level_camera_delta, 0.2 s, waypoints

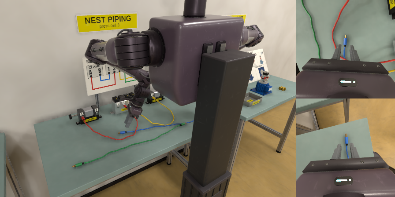R 419 635 1140, 37 91 17, 41 0 -91, 27. L -112 637 934, -41 91 -9, -22 -1 97, 27. Base. Camera 702, 0 46 89, 100 -1 0

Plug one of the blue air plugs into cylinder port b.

R501505500 L499504499
